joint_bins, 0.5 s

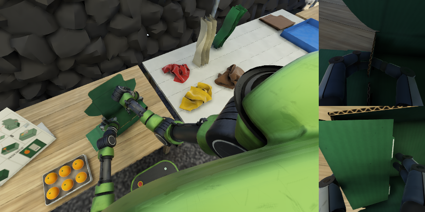R joints -20 21 71 -39 -96 -86, 583 -105 841, 0 2 -100, -24 97 2, 98, tips 0 -56 146, 12 61 147, -12 57 147. L joints -18 -10 93 27 -24 83, 571 112 840, 78 24 -58, 27 -96 -2, 0, tips 0 5 127, 12 -8 131, -12 -9 130. Torso joints 680. Base. Head -29 60. Camera 91 -31 1669, 43 -24 -87, -48 -88 0

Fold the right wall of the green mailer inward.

162 122 152 203 131 99 197 128 123 128 128 127 127 128 129 127 128 128 128 128 128 128 0 128 128 128 128 128 128 128 128 128 128 128 128 128 128 128
